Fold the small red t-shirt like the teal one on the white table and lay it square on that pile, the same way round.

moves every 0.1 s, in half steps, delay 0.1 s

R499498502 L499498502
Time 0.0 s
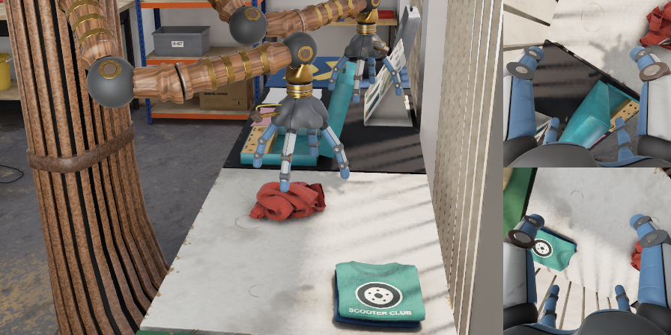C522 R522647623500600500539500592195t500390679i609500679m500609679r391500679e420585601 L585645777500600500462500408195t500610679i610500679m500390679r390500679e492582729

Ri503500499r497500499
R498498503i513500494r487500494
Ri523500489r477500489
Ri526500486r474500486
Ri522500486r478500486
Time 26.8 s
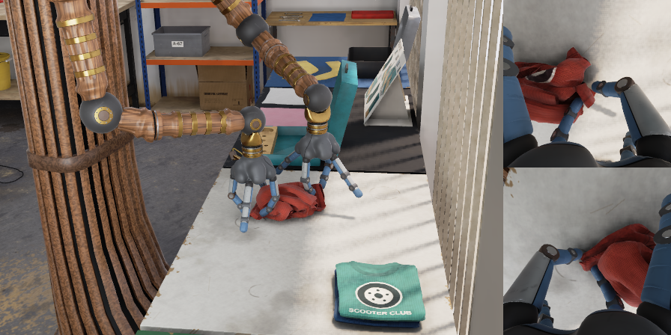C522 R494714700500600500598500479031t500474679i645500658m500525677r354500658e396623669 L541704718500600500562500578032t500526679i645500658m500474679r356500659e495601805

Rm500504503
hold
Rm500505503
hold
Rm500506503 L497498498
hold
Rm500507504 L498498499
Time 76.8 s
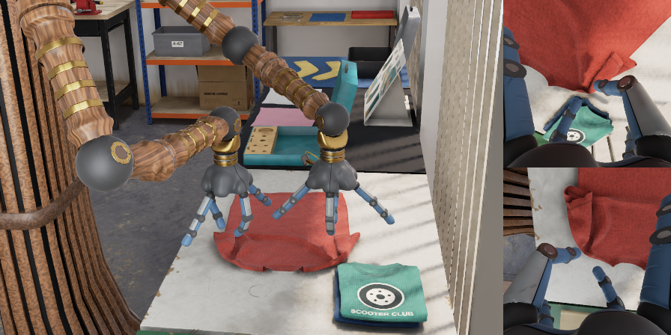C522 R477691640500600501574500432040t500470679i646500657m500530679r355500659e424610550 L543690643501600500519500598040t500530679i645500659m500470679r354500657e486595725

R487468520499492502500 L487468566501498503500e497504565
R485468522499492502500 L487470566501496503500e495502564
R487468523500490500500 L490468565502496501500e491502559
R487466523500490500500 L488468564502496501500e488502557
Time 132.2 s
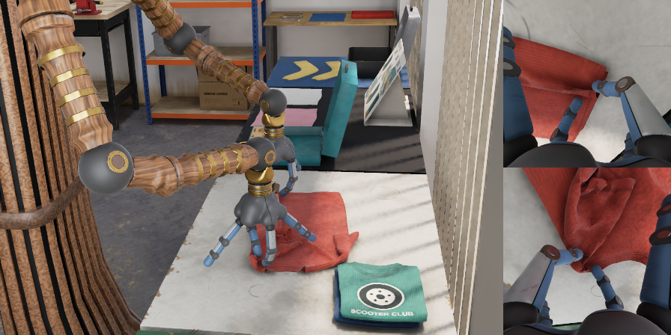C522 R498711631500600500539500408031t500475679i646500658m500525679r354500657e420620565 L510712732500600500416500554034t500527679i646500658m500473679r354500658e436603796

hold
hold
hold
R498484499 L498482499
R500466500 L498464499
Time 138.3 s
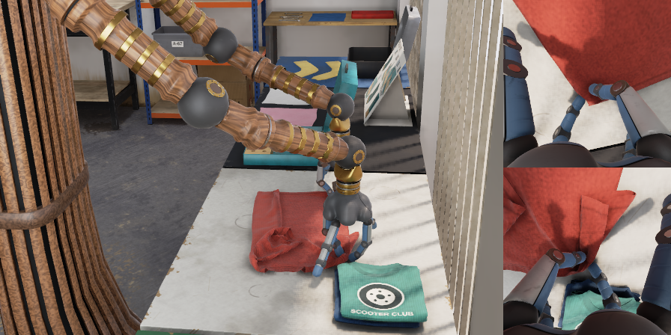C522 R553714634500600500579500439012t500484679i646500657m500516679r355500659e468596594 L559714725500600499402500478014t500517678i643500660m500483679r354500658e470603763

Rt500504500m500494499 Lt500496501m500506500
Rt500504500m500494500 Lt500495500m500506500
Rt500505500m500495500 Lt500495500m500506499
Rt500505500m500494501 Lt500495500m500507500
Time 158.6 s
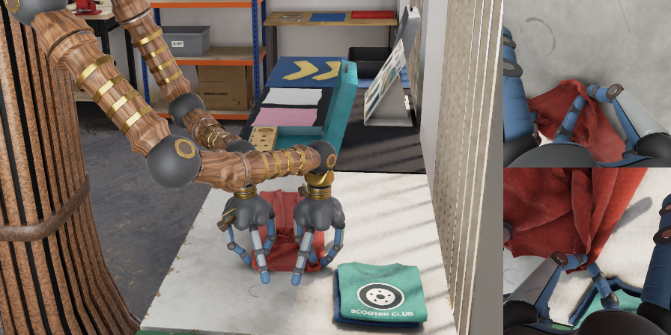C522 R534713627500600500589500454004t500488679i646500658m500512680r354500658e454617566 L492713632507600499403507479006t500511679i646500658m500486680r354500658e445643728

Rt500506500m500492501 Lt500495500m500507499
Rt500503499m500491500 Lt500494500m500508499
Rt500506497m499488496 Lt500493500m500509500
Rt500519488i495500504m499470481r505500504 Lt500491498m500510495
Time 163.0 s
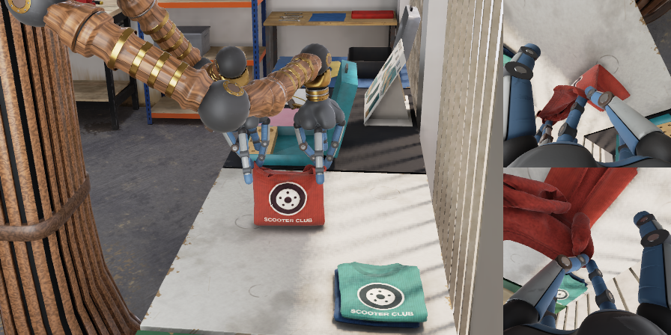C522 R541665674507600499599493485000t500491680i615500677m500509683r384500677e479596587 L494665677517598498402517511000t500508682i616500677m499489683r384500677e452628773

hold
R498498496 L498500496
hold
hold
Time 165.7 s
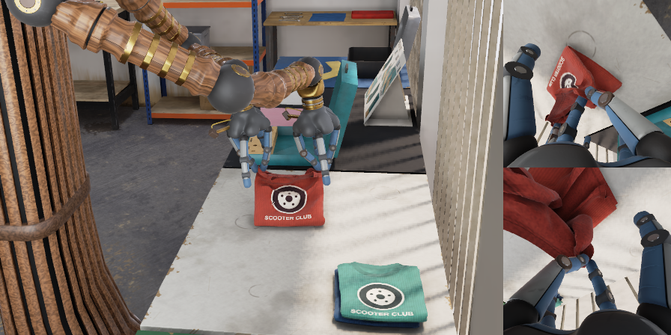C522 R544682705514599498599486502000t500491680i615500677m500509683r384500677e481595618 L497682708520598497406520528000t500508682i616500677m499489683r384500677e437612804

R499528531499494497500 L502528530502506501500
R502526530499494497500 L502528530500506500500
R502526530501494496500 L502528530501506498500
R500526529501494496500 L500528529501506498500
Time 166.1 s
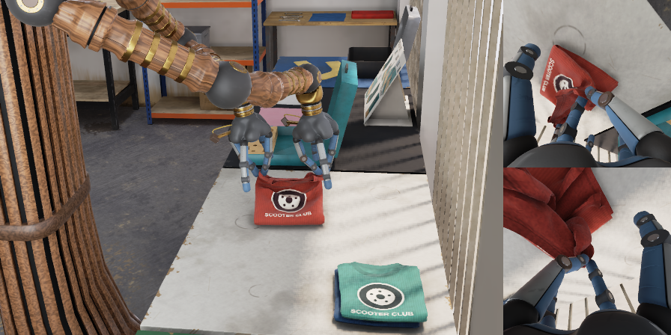C522 R545689712516599498599485507000t500491680i615500677m500509683r384500677e480596628 L498689715520598497407520532000t500508682i616500677m499489683r384500677e434609808

R497528529499494497500 L500528529501506498500
R499526531499494497500 L500528529501506498500
R500528529498492496500 L500528529503506499500
R501528527499492494500 L500528529502506501500
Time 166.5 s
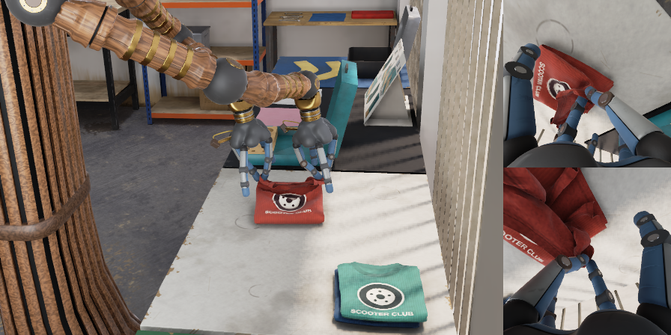C522 R545695719517598498598483511000t500491680i615500677m500509683r384500677e477596639 L498695722521598497409520537000t500507682i616500677m499489683r384500677e431606812

R500528529501494496500 L500530529502508501500
R498528528499494497500 L503528528501508498500
R500528529499492497500 L501528527501506498500
R501526527498492496500 L499528526503508499500
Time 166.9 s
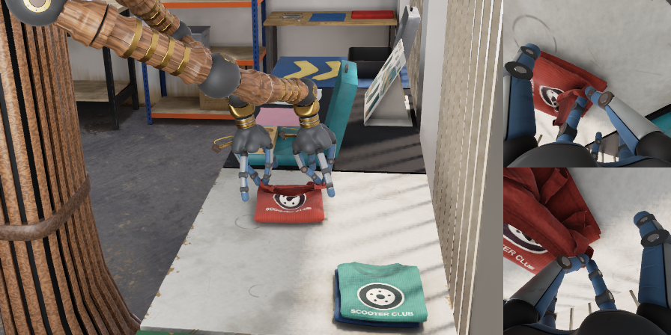C522 R545702725519598497597482517000t500491680i615500677m500509683r384500677e471595652 L499702728521598497411520542000t500507682i616500677m499489683r384500677e429604814

R500522522499494497500 L500524522
R497514512499494497500 L500516514500506500500
R496504502 L498508506500504500500
hold
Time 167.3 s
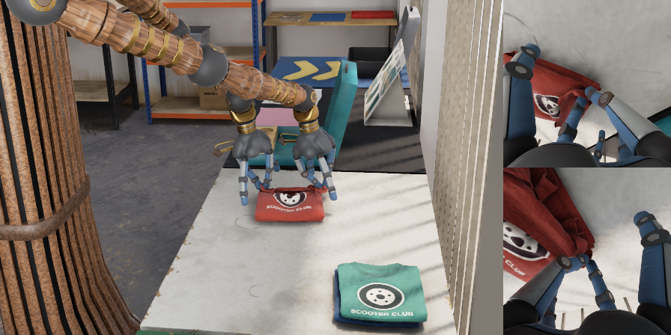C522 R546708730520598497596481522000t500491680i615500677m500509683r384500677e465593665 L499707733520598497414520546000t500507682i615500677m499489683r384500677e429602815

hold
L498498499
hold
hold
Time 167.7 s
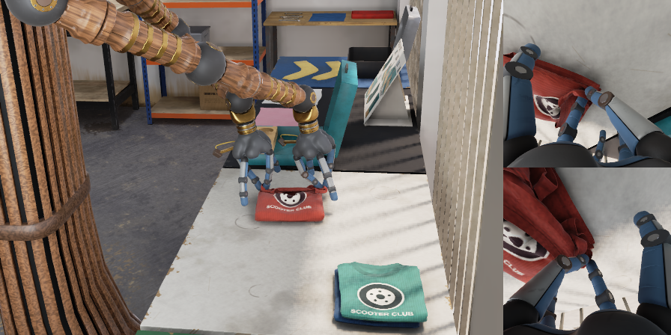C522 R546708730521598497596480522000t500491680i615500677m500509683r384500677e464593665 L499707733520598497413519546000t500507682i616500677m499489683r384500677e429603815

hold
R494490491 L497492493
R495482487 L496484488
R495474479 L497476483
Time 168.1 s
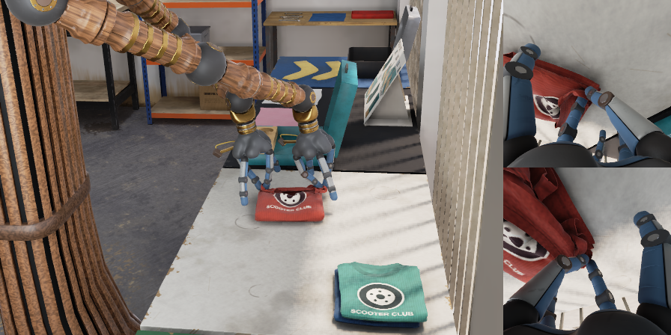C522 R546707730521598497596480522000t500491680i615500677m500509683r384500677e467594660 L499706732521598497413520546000t500507682i616500677m499489683r384500677e430602815

R492470476e532500442 L496472481
R491468474 L496468478
R492468476 L496468478
R494470477 L496472478
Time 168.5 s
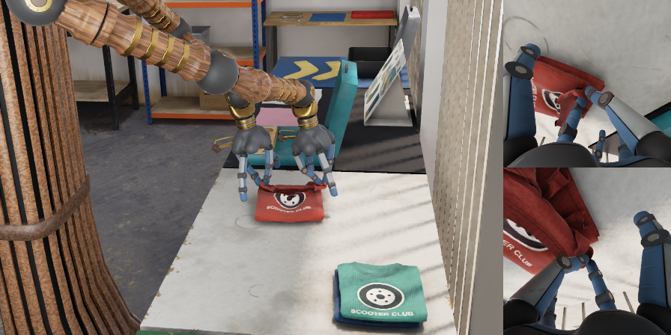C522 R545700725521598497595480522000t500491680i615500677m500509683r384500677e475595645 L499700728521598497413520546000t500507682i616500677m499489683r384500677e431602815

R495476475 L495478475
R494484469 L494484469
R495494468 L495494468
R497508479 L499508480
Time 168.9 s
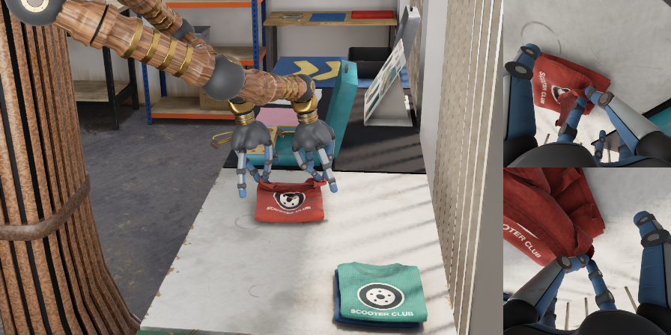C522 R545696720521598497595480522000t500491680i615500677m500509683r384500677e477596636 L498696723520598497413520546000t500507682i616500677m499489683r384500677e434604812

R498520496 L501520496
R497528508 L499528509
R498530511 L498532513
R496530509 L499532509
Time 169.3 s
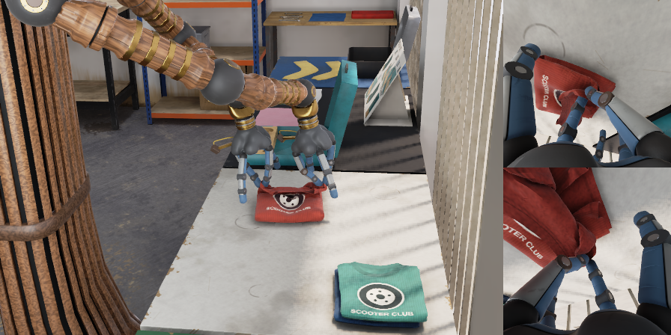C522 R545702719521598497596480522000t500491680i615500677m500509683r384500677e475597640 L499701722520598497413519546000t500507682i615500677m499489683r384500677e433606811

R497530505 L499530504
R496524502 L501526503
R496516502 L499518502
R496508499 L497508501
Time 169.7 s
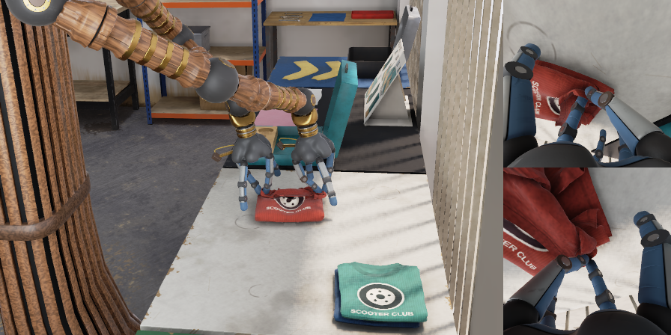C522 R545708721521598497596480522000t500491680i615500677m500509683r384500677e472598646 L499708724520598497413519546000t500507682i615500677m499489683r384500677e433607810

hold
hold
hold
hold
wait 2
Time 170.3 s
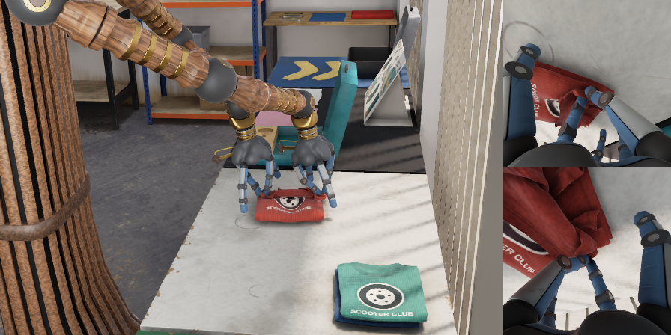C522 R545709721521598497596480522000t500491680i615500677m500509683r384500677e472599646 L499709724520598497413520546000t500507682i616500677m499489683r384500677e432607810

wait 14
R497486491 L497488493500498500500
R496472485502502501500e517492475 L497474486
R497460476502506501500e524488461 L496460478500496500500
R497450472502508501500 L495452475500494500500
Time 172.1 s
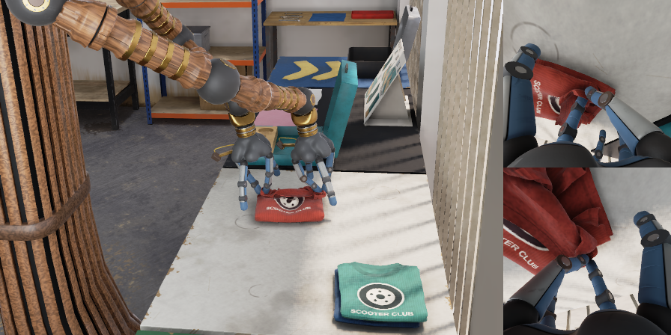C522 R545704719521598497596480520000t500491680i615500677m500509683r384500677e475598639 L499704722521598497413520544000t500507682i615500677m499489683r384500677e433608810

R497446469502506501500 L493448471498492499500
R496444471501506503500 L494446469498492499500
R495448468501508503500 L494448469500492500500
R496450466501508503500 L493452467499494502500e523504487
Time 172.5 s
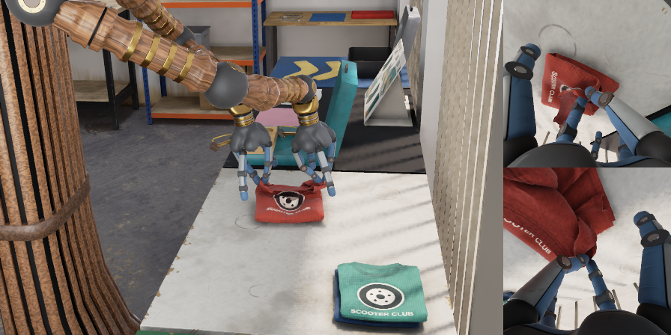C522 R544693712520598498597481514000t500491680i615500677m500509683r384500677e479597627 L498692715521598497410520539000t500507682i615500677m499489683r384500677e435609808

R495456461502506504500 L495456461499494502500
R494460455502506504500 L494460455499494502500
R492462451501508503500e508494452 L494462452500492500500
R492460451501508503500e507490454 L492462454500492500500
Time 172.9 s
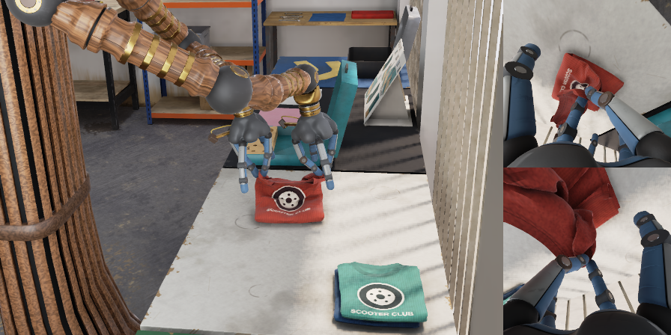C522 R543683702518598498598483508000t500491680i615500677m500509683r384500677e481596614 L497682705520598497408520533000t500507682i615500677m499489683r384500677e440612803

R494462452501506503500e506492456 L491462453499494502500
R494462452501506503500 L492462454499494502500
R494462452501508503500 L492462454500494500500
R495462453502508504500 L494464452500494500500
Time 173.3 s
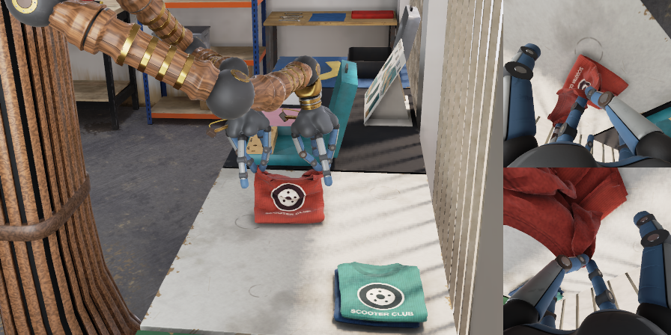C522 R543675693516599498599484504000t500491680i615500677m500509683r384500677e482595603 L496675697519598498406519529000t500507682i615500677m499489683r384500677e446617795

R492464454502508504500 L492466451499494502500
R492468451501506503500 L492468451497492501500
R491486448501506503500e495498461 L492486447498492499500
R492504444501506503500e491504460 L492504444500494500500
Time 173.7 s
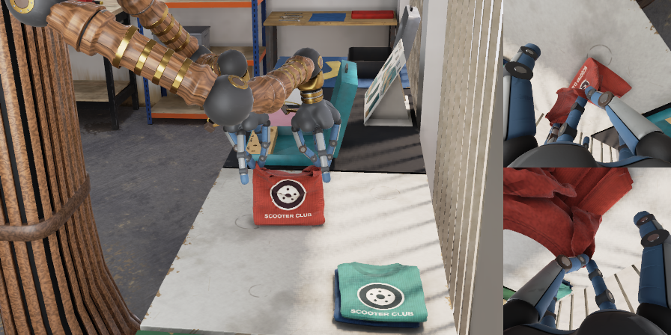C522 R541670683514599499599486498000t500491680i615500677m500509683r384500677e481595592 L495670686519598497405519524000t500507682i615500677m499489683r384500677e451622784

R494512441501506503500e486510459 L491512441499494502500
R493512440501508503500e484512460 L493512442499494502500
R491512441501508503500e482512462 L492512444500494500500
R491512441501506503500e482512462 L490512443498494499500
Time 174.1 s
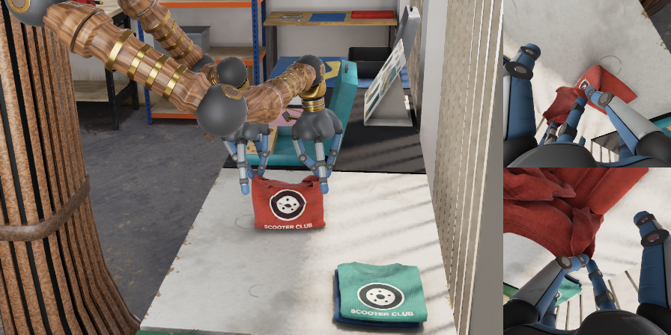C522 R540673670512599499599488493000t500491680i615500677m500509683r384500677e477598582 L494673673517598498403517519000t500507682i615500677m499489683r384500677e454627772

R491512441501506503500e481512461 L491512441498494499500
R491510448501506503500e482510466 L491510448497494501500
R496500485500502500500 L496500485498498499500
R500488524 L500488524
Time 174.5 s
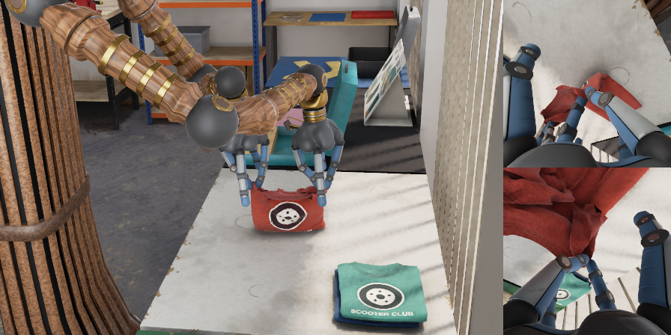C522 R539675661511599499599489490000t500491680i615500677m500509683r384500677e473600575 L493675664517598498403518516000t500507682i615500677m499489683r384500677e455630764

R503480550498496496500 L503482550499504497500
R503478560498496496500 L503480557500506500500
R501478559498496496500e526480547 L504478555500506500500
R502482554499496497500 L505482554501504498500
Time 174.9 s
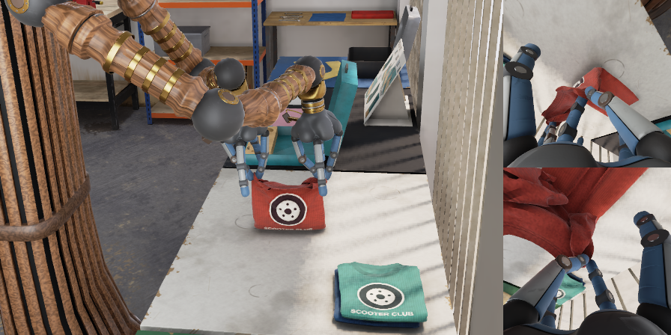C522 R540671672513599498599487492000t500491680i615500677m500509683r384500677e478598584 L494670676519598497404519519000t500507682i615500677m499489683r384500677e453627774

R504496551499494497500 L503498553501504498500e491474552
R504512551499492497500 L504512551503506499500e488474554
R503518553499492497500 L503520553503508499500e483474551
R503520553499492497500 L503522553503508499500
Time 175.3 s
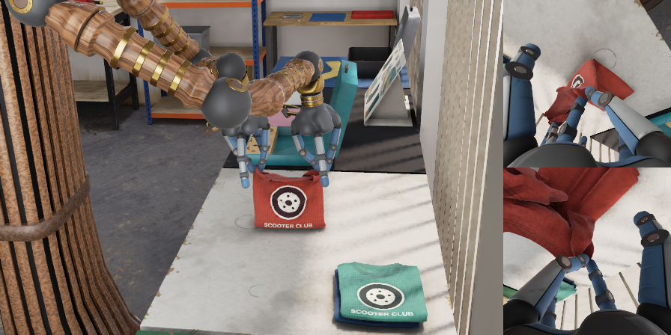C522 R542672684515599498599485498000t500491680i615500677m500509683r384500677e481596595 L495672687520598497405520524000t500507682i615500677m499489683r384500677e449621786

R503520553498492496500 L505520554501508498500
R501520552501492496500 L503520553501508498500
R503524550501492496500 L503524550503506499500
R503528546499492497500e505494554 L502528547503506499500
